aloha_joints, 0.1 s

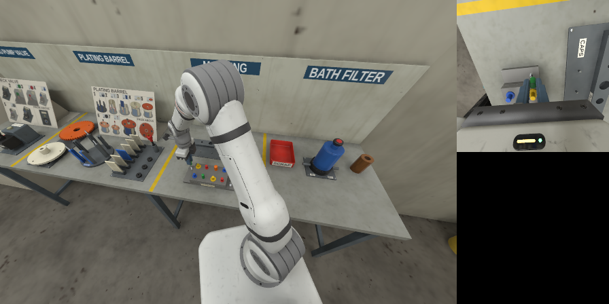R joints -28 32 106 0 42 -40, 518 239 79, 0 0 -100, 93 -38 0, 13. Torso joints 514. Camera 1 135 694, 66 -13 -74, -19 -98 0
[-0.481, 0.557, 1.857, -0.002, 0.733, -0.699, 0.12, 0.514]

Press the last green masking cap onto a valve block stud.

[-0.483, 0.557, 1.864, -0.002, 0.726, -0.709, 0.00, 0.514]
